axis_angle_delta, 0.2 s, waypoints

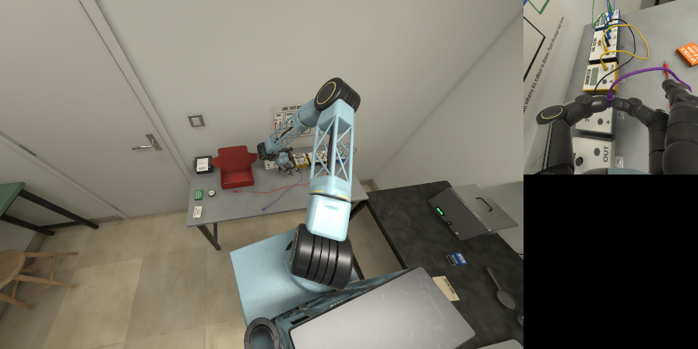R 685 -275 130, 11 -74 -66, -94 13 -31, 4, tips 0 -16 159, 30 95 176, 0 11 161, -30 95 176. Camera 10 179 1025, 56 -20 -80, -33 -94 0

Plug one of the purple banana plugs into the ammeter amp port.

position: 0.8 -2.5 0.5; rotation: -0.96 0.29 0.00 9.5; gripper: 0.0; thumb: 0.0 1.8 -1.2; index: 0.0 0.0 0.0; middle: 0.0 -2.7 -2.0; ring: 0.0 0.0 0.0
